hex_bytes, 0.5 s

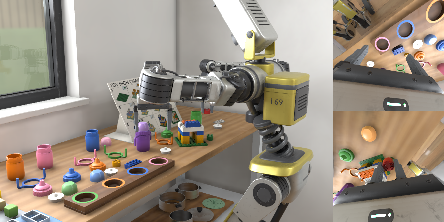R 190 415 1754, 0 100 0, 100 -1 6, 31. L -50 376 1326, 0 100 0, -99 0 -17, 107. Base. Camera 545, 0 23 97, 100 0 0

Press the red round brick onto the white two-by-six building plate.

4DF43680E7F97FE6C2CFF800800800800800800073800800800
